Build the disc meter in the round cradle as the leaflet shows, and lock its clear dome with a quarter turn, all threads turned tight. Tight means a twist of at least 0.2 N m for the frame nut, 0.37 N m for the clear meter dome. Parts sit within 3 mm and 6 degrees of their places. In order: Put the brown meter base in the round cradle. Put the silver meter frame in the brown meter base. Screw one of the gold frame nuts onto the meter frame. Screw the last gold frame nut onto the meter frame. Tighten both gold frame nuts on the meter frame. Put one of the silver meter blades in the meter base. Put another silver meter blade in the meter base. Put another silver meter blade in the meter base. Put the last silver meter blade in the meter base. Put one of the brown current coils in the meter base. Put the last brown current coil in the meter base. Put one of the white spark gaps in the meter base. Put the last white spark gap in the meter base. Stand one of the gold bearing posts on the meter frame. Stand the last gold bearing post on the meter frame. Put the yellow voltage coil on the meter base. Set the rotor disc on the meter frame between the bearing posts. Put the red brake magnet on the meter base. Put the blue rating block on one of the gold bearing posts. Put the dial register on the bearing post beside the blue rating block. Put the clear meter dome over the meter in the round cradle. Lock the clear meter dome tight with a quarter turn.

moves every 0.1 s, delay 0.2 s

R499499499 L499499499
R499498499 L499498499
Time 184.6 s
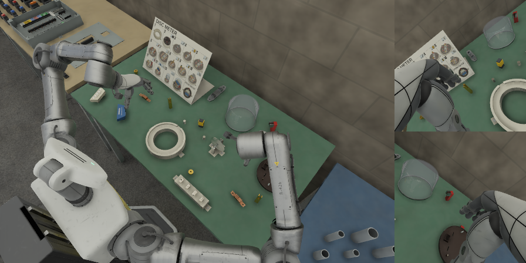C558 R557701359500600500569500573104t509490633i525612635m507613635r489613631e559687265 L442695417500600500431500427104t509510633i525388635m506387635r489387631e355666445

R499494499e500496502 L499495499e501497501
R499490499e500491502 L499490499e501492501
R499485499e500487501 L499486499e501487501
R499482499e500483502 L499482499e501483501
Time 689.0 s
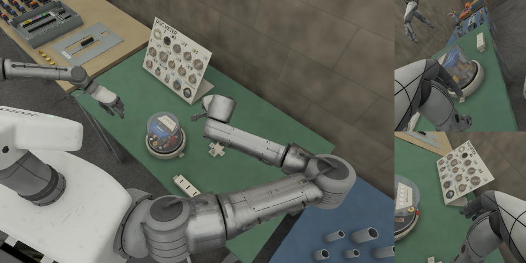C558 R516696394500600502485498599104t509490633i525612635m507613636r489613632e580636302 L410727420517598494408518535024t514477634i517421636m507453580r489457571e316637395

R545485477
R544485475
R543486473
R542486472
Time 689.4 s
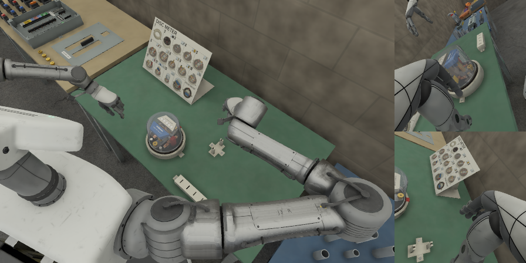C558 R536689385500600501486499599104t509490633i525612635m507613636r489613632e583625282 L410727420517598494408518535024t514477634i517421636m507453580r489457571e316637395

R541486471499501499500
R541486470
R539488470
R538490471
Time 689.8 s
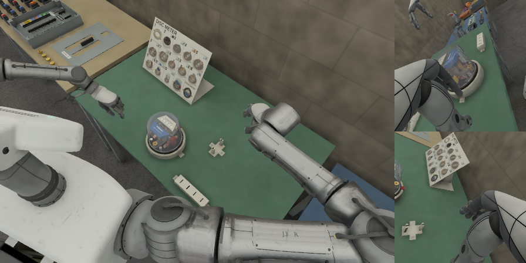C558 R554684373500600501487499599104t509490633i525612635m507613636r489613632e581614264 L410727420516598494408518535024t514477634i517421636m507453580r489457571e316637395

R534493475
R529497479
R520503484
R513507489
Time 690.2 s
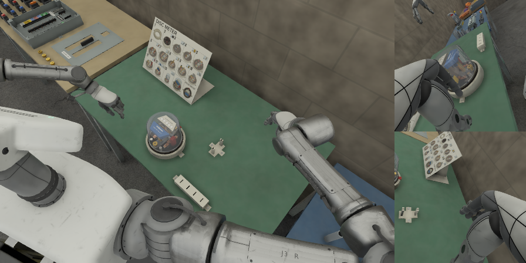C558 R571679361500600501487499599104t509490633i525612635m507613636r489613632e577607251 L410727420516598494408518535024t514477634i517421636m507453580r489457571e316637395

R506506494
R502502497
hold
R499499499500501500500
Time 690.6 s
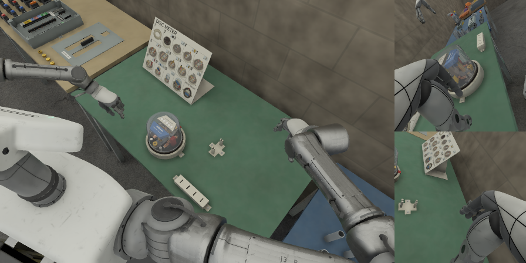C558 R578682357500600501487500599104t509490633i525612635m507613636r489613632e575605248 L410727420516598494408518535024t514477634i517421636m507453580r489457571e316637395

hold
hold
hold
hold
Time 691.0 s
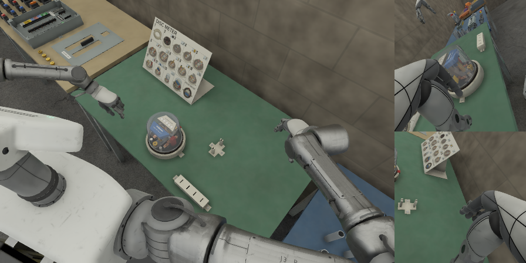C558 R578682357500600500488500599104t509490633i525612635m507613636r489613632e575605247 L410727420516598494408518535024t514477634i517421636m507453580r489457571e316637395

hold
R498499500
hold
hold
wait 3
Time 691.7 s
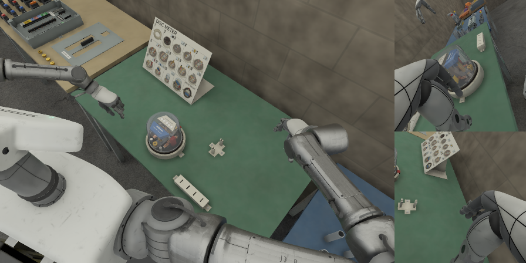C558 R577682357500600500488500599104t509490633i525612635m507613636r489613632e575605248 L410727420516598494408518535024t514477634i517421636m507453580r489457571e316637395

hold
hold
hold
hold
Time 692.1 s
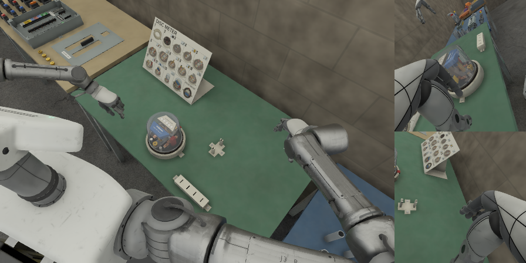C558 R577682357500600500488500599104t509490633i525612635m507613636r489613632e575605248 L410727420516598494408518535024t514477634i517421636m507453580r489457571e316637395

hold
hold
hold
hold
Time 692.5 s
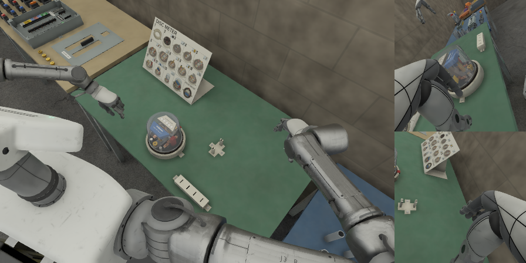C558 R577682357500600500488500599104t509490633i525612635m507613636r489613632e575605248 L410727420516598494408518535024t514477634i517421636m507453580r489457571e316637395

done
